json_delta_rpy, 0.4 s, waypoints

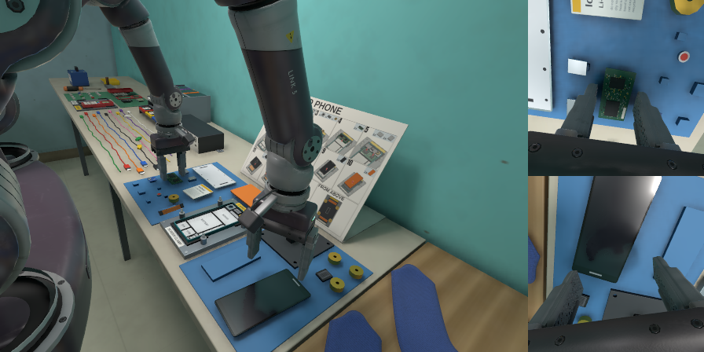R 414 -175 63, 0 0 -100, -41 91 0, 86. L 418 298 25, 0 0 -100, -100 1 0, 45. Base. Camera 137 -439 421, 58 67 -46, 78 -62 8

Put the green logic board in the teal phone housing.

{"right": {"position": {"x": 0.0, "y": -0.1, "z": 0.0}}, "left": {"position": {"x": -0.1, "y": 0.4, "z": -7.0}}, "base": {"forward": -0.1, "left": 0.2, "turn_left": 0.0}}
